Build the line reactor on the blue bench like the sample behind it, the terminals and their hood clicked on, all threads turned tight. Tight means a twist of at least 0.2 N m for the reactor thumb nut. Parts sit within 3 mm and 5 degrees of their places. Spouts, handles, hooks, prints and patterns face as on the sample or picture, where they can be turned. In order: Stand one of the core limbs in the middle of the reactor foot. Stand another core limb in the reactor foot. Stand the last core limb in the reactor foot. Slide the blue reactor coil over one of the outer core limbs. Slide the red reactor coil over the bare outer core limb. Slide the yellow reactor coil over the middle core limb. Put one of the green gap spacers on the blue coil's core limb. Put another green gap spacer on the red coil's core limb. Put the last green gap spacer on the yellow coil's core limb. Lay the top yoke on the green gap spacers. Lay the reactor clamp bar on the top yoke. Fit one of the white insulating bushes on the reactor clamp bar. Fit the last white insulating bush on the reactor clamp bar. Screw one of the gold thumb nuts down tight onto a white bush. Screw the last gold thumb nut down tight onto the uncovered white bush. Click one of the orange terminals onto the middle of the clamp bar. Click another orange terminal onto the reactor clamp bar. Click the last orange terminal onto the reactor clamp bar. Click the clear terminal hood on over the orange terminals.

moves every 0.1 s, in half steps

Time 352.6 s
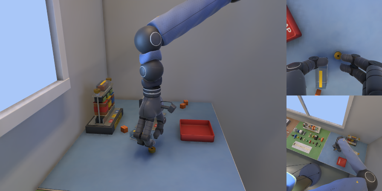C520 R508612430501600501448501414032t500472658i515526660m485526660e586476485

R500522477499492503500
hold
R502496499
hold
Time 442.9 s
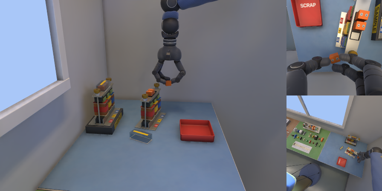C520 R530580514500600500403500523010t500480660i515521662m485504656e632460500

R460472463500534500500t500510494i500484492m500501500e458494492
R460484463500536500500
R460494463498536501500t500509495i500485493
R458506464498534501500m500501501
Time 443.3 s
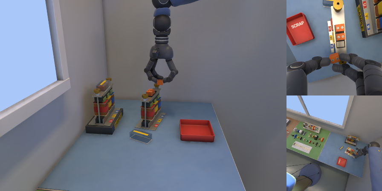C520 R519577506500600500415500552011t500480660i515521662m485505656e624459499

R461514465500532500500i500484493
R468520470500526500500i500484492
R477518477500518500500
R490510487501510502500
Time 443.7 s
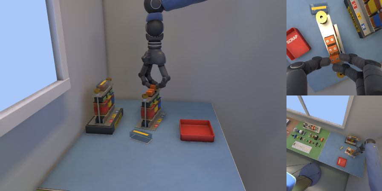C520 R512582501501600500425501566011t500480660i515521662m485505657e615462497

hold
R503496498
hold
hold
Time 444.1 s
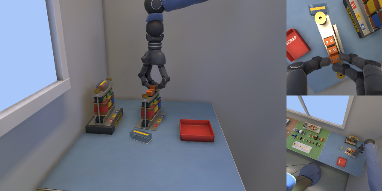C520 R512582501500600500425500567011t500480660i515521662m485505657e615462497

hold
R502498499499500498500
R501502502499502498500
R502506499
